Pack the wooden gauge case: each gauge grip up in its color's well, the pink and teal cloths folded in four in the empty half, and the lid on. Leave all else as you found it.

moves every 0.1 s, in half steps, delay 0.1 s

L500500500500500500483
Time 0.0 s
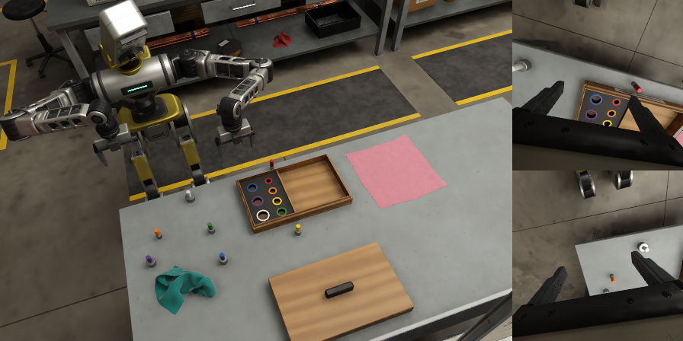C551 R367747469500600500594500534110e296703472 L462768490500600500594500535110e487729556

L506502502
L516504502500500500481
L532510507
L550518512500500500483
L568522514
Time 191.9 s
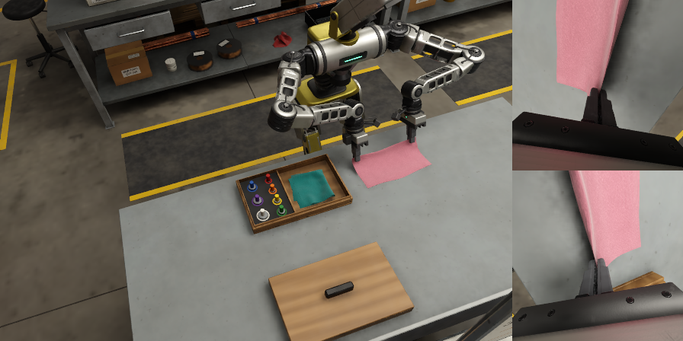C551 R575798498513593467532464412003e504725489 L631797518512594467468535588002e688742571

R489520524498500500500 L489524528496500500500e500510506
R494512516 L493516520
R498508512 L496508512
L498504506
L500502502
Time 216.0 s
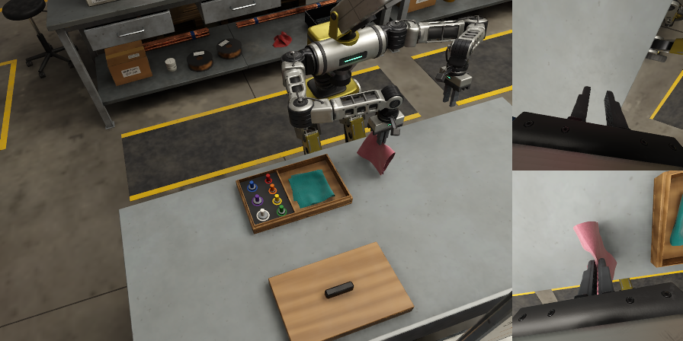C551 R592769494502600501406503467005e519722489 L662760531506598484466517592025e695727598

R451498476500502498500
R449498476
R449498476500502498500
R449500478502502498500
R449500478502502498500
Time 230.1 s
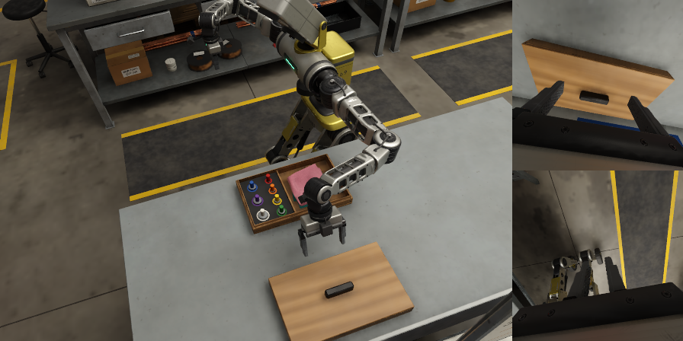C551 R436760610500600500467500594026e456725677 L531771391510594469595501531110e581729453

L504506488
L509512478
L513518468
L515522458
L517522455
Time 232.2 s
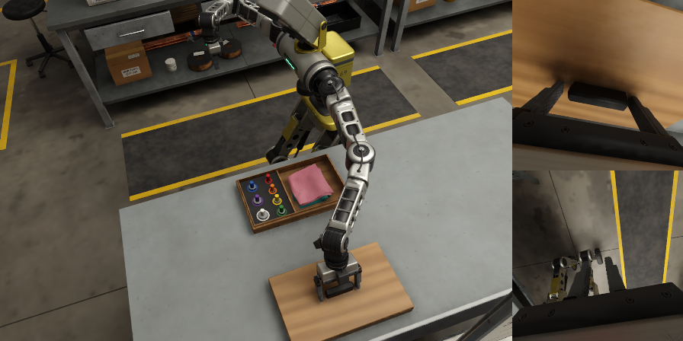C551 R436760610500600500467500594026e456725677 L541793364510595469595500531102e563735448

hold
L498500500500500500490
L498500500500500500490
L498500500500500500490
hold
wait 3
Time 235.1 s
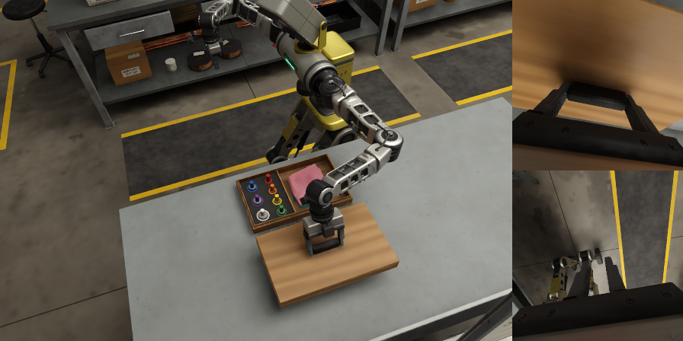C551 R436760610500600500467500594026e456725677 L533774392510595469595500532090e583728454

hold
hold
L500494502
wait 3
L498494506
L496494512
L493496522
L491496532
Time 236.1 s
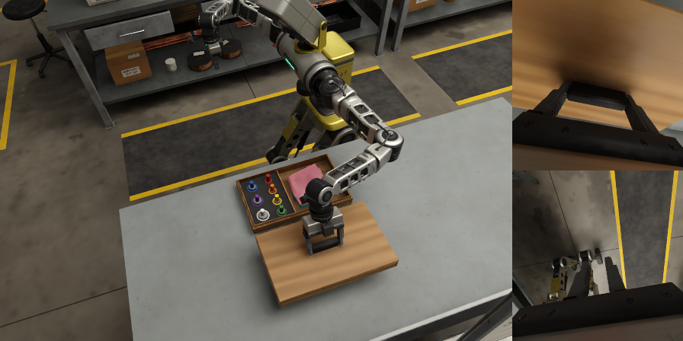C551 R436760610500600500467500594026e456725677 L533774393510595469595500532090e583728454

L489496542
L486496552e514504504
L484496560
L480496561500502500500
L482496563
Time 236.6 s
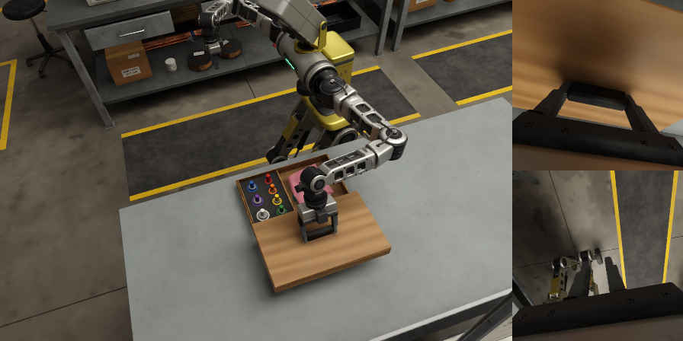C551 R436760610500600500467500594026e456725677 L529774405510594469595501532090e587728456

L480496565
L482496565
L480496563
L482496563
L480496563
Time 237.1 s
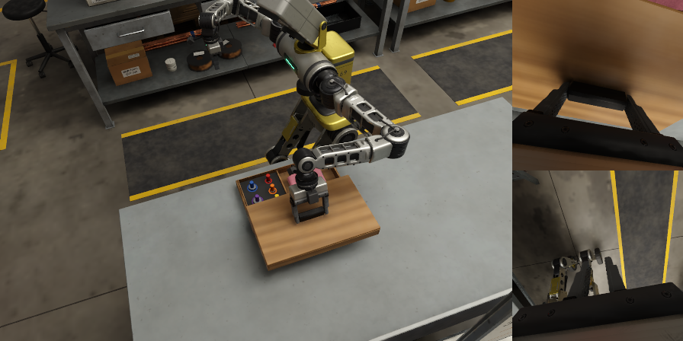C551 R436760610500600500467500594026e456725677 L524774421510594469595500531090e588727457

L480496563
L480496565
L482496565
L482496563
L480498563
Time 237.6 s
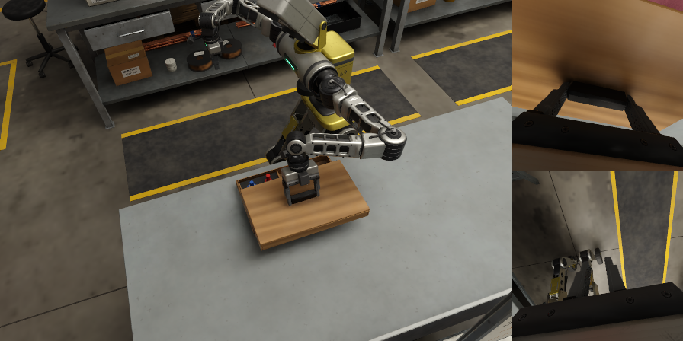C551 R436760610500600500467500594026e456725677 L519774440510594468595500531090e585728455

L480498563
L480496563
L482496563
L484504558
L487512548
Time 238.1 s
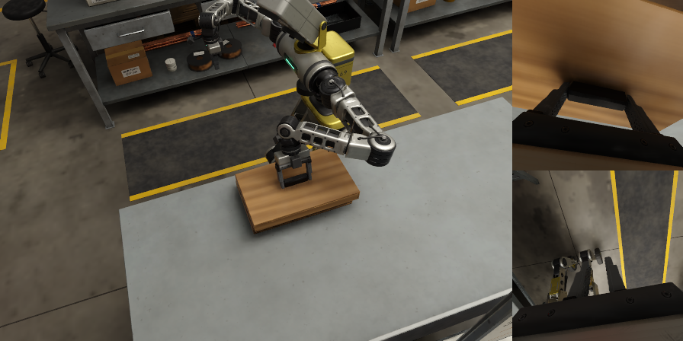C551 R436760610500600500467500594026e456725677 L513774457510594469595501531090e576730451

L491520528
L496524510
L500520504
L500510502
L500502500
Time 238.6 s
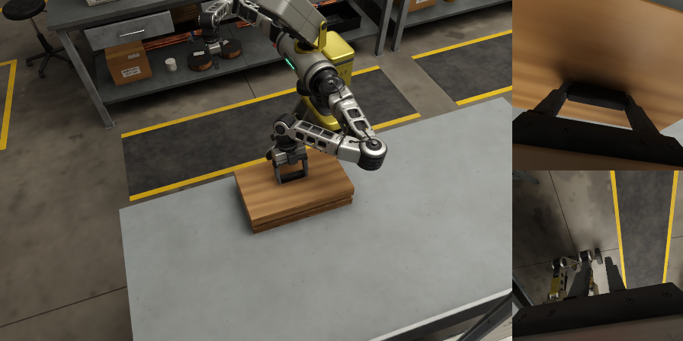C551 R436760610500600500467500594026e456725677 L511780464510594469595500531090e571732450

hold
hold
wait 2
L500498502500502500500
L500500502
L502502502
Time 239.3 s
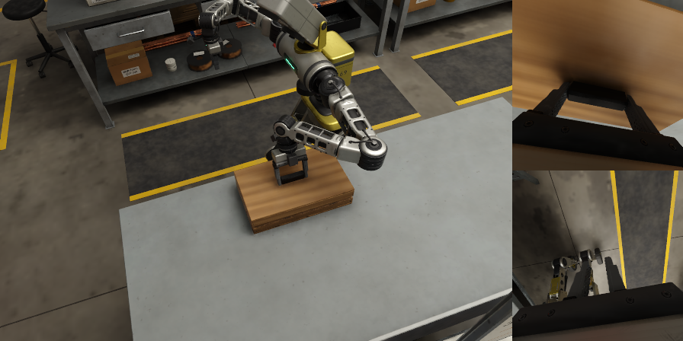C551 R436760610500600500467500594026e456725677 L511781464509595469595500530090e571732450

L502502500
L500502500
L500502500
L500504502
L500504502
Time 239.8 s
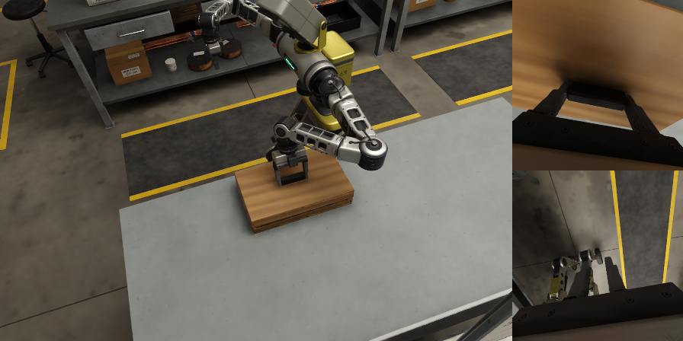C551 R436760610500600500467500594026e456725677 L512782464510595469595500530090e571732450

L500504502
L500502500
L500502500
L500502500
L500502502
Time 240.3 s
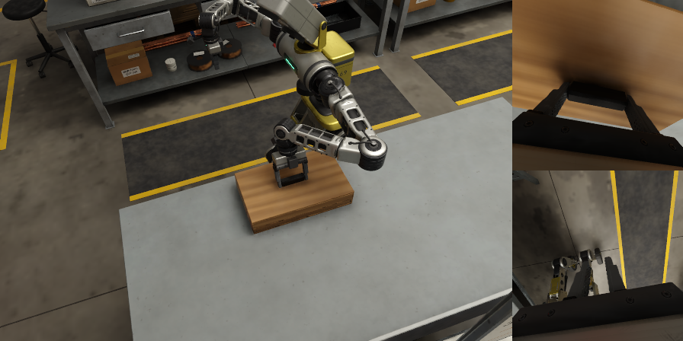C551 R436760610500600500467500594026e456725677 L512784464510595469595500530090e571732450

L500502502
L500506502
L500508502
L500496500
hold
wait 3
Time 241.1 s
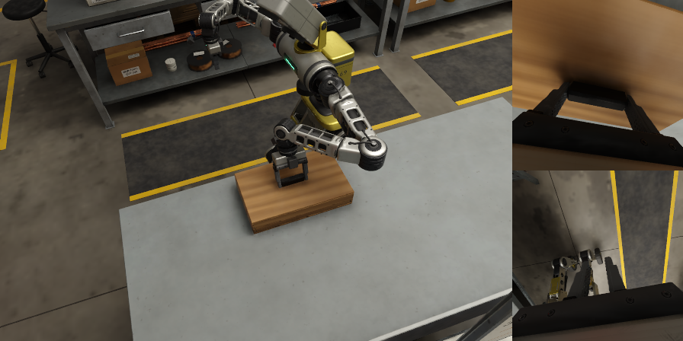C551 R436760610500600500467500594026e456725677 L512784464509595469595500530090e571732450

hold
L500498502
L500502502
L500506502
L500510502
L500512502
L500514502
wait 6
L500516502
L500520502
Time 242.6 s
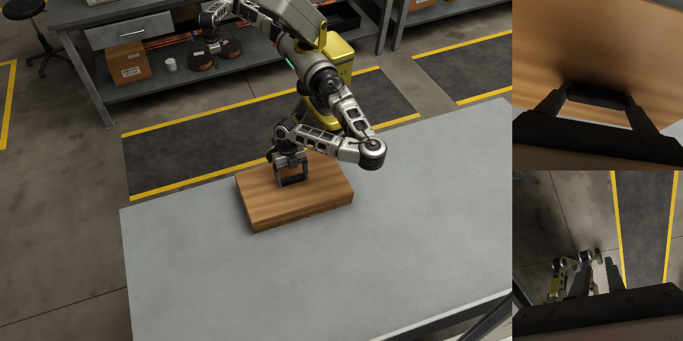C551 R436760610500600500467500594026e456725677 L512784464510594468595501530090e571732450

L500522502
L500524502502500500500
hold
hold
L502526502
hold
hold
L500524502
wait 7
L502520502
L502516502
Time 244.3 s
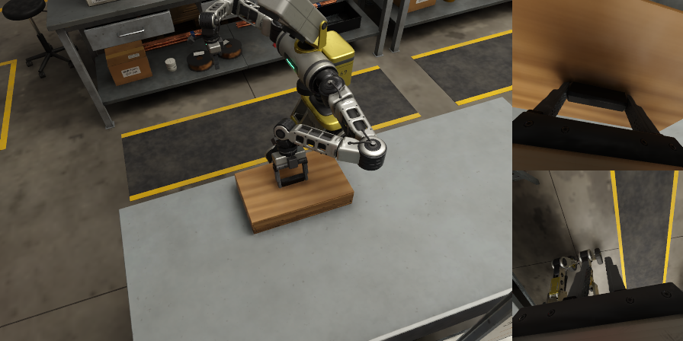C551 R436760610500600499467501594026e456725677 L512785464510594468595500530090e571732450

L500512502
L500510502
hold
hold
L500504502
L502504502502500500510
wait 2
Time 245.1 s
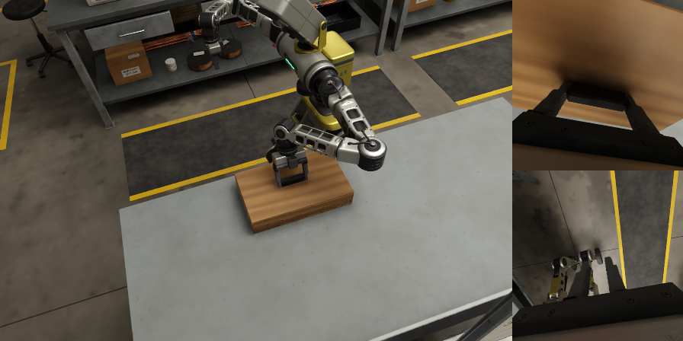C551 R436760610500600500467500594026e456725677 L512785464510594468595500530093e571732450

L500504500
L500504500502500500510
L500502500
hold
L502496500
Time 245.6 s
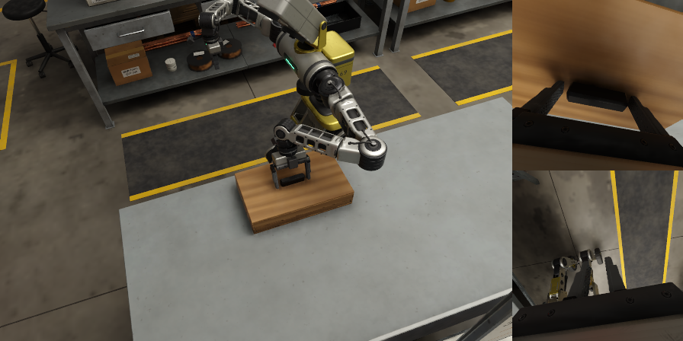C551 R436760610500600500467500594026e456725677 L512785464510595469595500530110e571732450

L502488500
L500480502502500500500
L498474502506500502500
L494456504510500504500
L488440508516500504500
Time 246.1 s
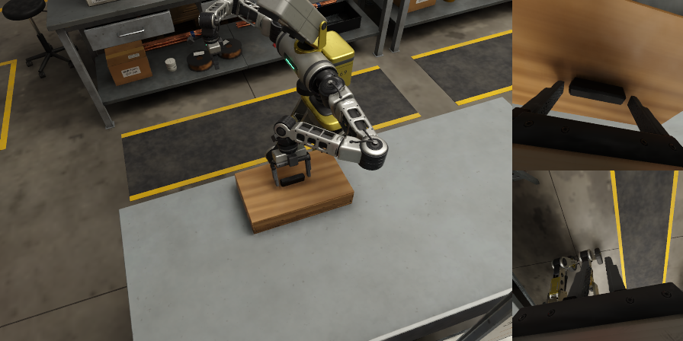C551 R436760610500600500467500594026e456725677 L512780465509595471595500530110e572731450

L468438509516500506500
L446448510514500508500
L434458510514500510500
L428464508512500510500
L426468510510500510500
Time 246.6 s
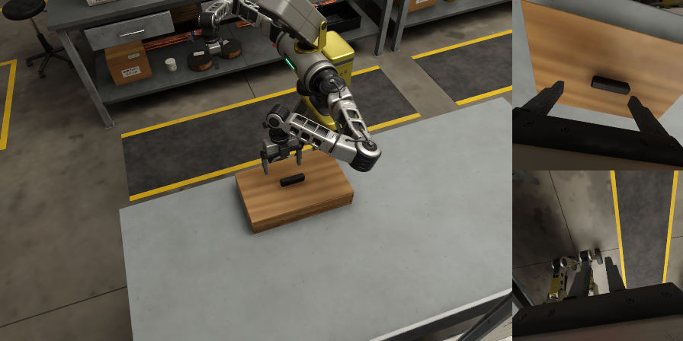C551 R436760610500600500467500594026e456725677 L503767467503599483595502530110e563731448

L424468514510500512500
L425470518508502512500e436494498
L427472526506502512500e438486500
Re500498498 L429474534504500512500e442476504
L431476538502500512500e444470508
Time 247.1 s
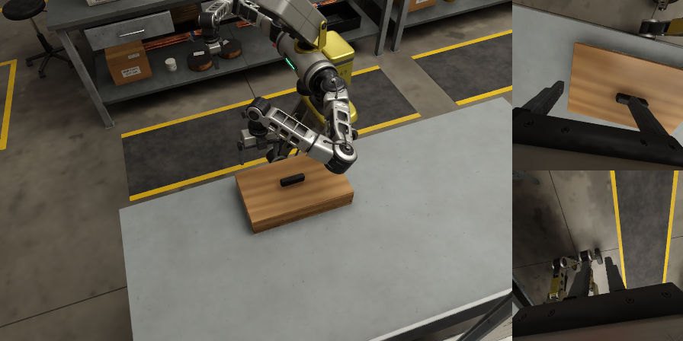C551 R436760610500600500467500594026e456725677 L480757472491599493595510530110e545730447

L435476538500500512500e446474510
L441478536500500512500
L455486527500500508500
L471490517500500506500
L488494508
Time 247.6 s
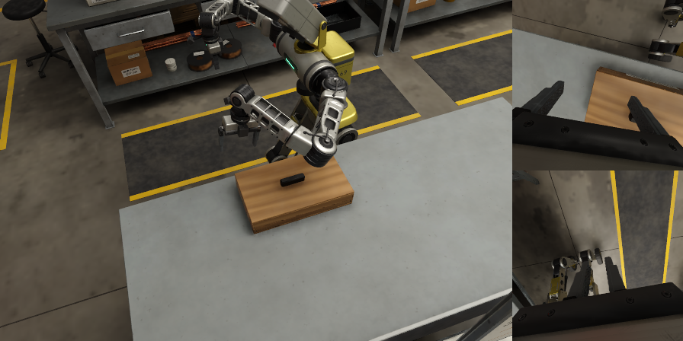C551 R436760610500600500467500594026e456725677 L464751481482598494593519530110e530725450

hold
L500500500
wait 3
L500502500
L500502498
L500502498
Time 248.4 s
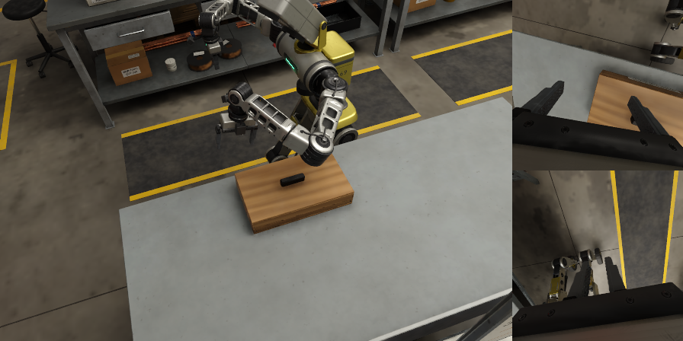C551 R436760610500600500467500594026e456725677 L462750482480598494593521530110e529724450

hold
hold
R500500500500500500540
R500500500500500500540
R500500500500500500540
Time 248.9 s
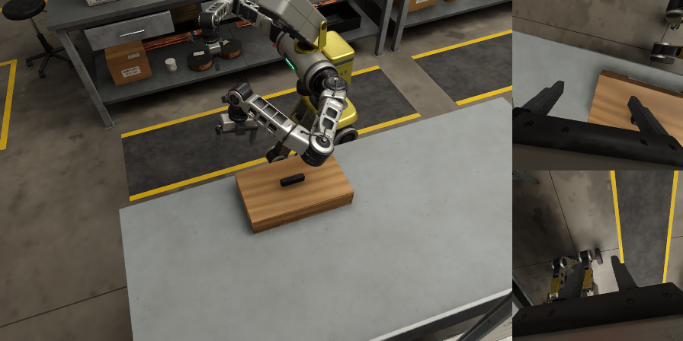C551 R436760610500600500467500594061e456725677 L462750482480598494593521530110e529725450

R500500500500500500540
R500500500500500500537
hold
hold
hold
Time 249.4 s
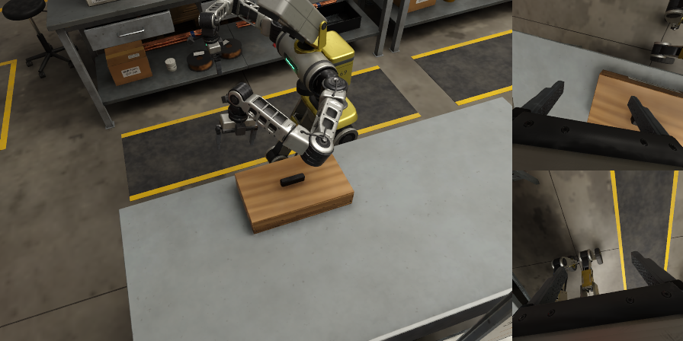C551 R436760610500600500467500594110e456725677 L462750482480598494593521530110e529725450

hold
hold
hold
hold
hold
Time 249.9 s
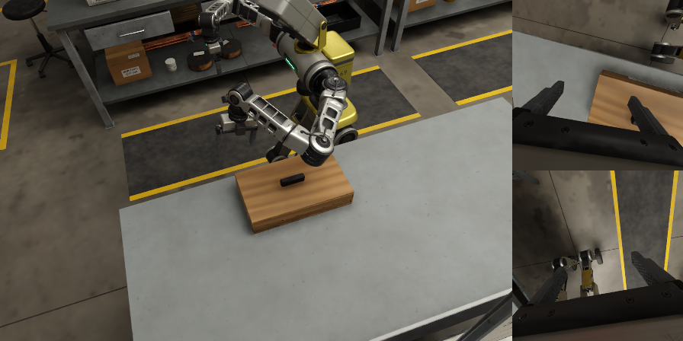C551 R436760610500600500467500594110e456725677 L462750482480598494593521530110e529725450

done
